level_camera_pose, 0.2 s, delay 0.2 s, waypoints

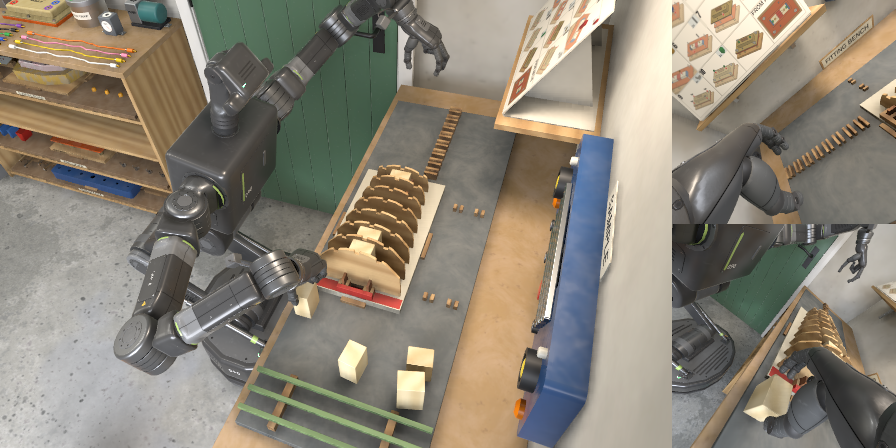R -146 962 645, 0 100 1, 36 0 93, 64, tips 16 6 125, 24 86 125, 6 85 125, -10 40 66, -22 39 60. L 174 828 1243, 0 100 4, -93 -2 37, 62, tips 15 -8 124, 24 -85 126, 7 -85 126, -10 -40 66, -21 -39 59. Base. Camera 1071, -6 76 65, 100 8 0
R463740411500600501536500593064t500500500i500500500m500500500r500500500l500500500 L544707561500600504407498537062t500500500i500500500m500500500r500500500l500500500 B500500500

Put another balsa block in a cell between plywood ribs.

R463743411501600500537500593058t500505500i499496500m500495500r500501499l500500499 L544707561501600503407499537062t499500500r500500499l501500499 B499500500
